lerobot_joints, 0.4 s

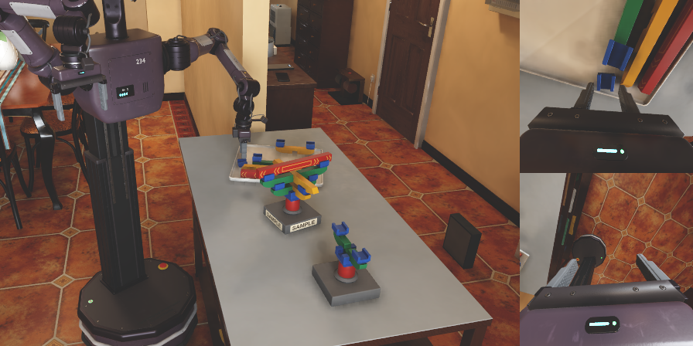R joints -6 146 26 103 -84 57 124, 409 -305 496, 0 1 -100, 0 -100 -1, 110. L joints 91 117 -123 124 -62 -17 -32, 202 446 68, 0 0 -100, 82 -57 0, 45. Torso joints 813. Base. Camera 1642 -834 977, -64 61 -46, 68 73 2
{"right_j1.pos": -6.3, "right_j2.pos": 146.1, "right_j3.pos": 26.2, "right_j4.pos": 103.4, "right_j5.pos": -84.1, "right_j6.pos": 56.9, "right_j7.pos": 124.0, "right_grip.pos": 100, "left_j1.pos": 90.7, "left_j2.pos": 116.8, "left_j3.pos": -123.0, "left_j4.pos": 123.7, "left_j5.pos": -62.3, "left_j6.pos": -17.4, "left_j7.pos": -32.3, "left_grip.pos": 41, "t1.pos": 812.9, "forward.pos": 0.0, "left.pos": 0.0, "turn_left.pos": 0.0}

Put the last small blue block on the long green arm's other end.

{"right_j1.pos": -6.3, "right_j2.pos": 146.0, "right_j3.pos": 26.2, "right_j4.pos": 103.4, "right_j5.pos": -84.1, "right_j6.pos": 56.9, "right_j7.pos": 124.0, "right_grip.pos": 100, "left_j1.pos": 90.5, "left_j2.pos": 116.8, "left_j3.pos": -123.8, "left_j4.pos": 123.7, "left_j5.pos": -61.4, "left_j6.pos": -17.9, "left_j7.pos": -31.8, "left_grip.pos": 41, "t1.pos": 812.8, "forward.pos": 0.1, "left.pos": 0.0, "turn_left.pos": 0.0}
